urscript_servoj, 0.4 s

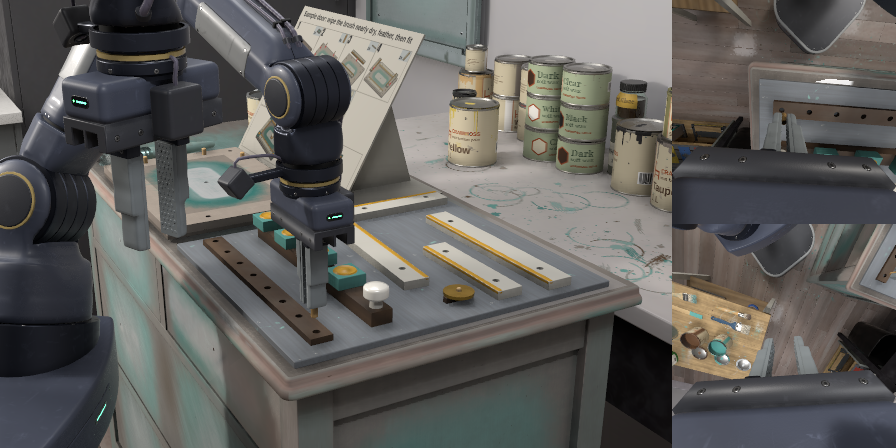R joints -12 2 13 92 -19 95 55, 353 -185 237, -1 0 -100, 50 86 0, 26. L joints -9 27 21 100 -30 67 79, 427 85 62, 1 0 -100, -58 81 -1, 6. Torso joints 572. Base. Camera 587 -814 480, -14 93 -35, 99 14 -1
servoj([-0.2108, 0.0313, 0.2307, 1.5992, -0.3242, 1.6663, 0.9635]) # right
rq_move(194) # right
servoj([-0.1489, 0.4746, 0.3725, 1.7468, -0.5214, 1.1715, 1.3761]) # left
rq_move(240) # left
set_torso([0.572])
set_base([0.000, 0.000, 0.0000])

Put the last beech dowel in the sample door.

servoj([-0.0368, 0.2508, 0.3653, 1.8779, -0.4448, 1.2025, 1.2165]) # left
rq_move(255) # left
set_base([0.000, 0.000, -0.0005])
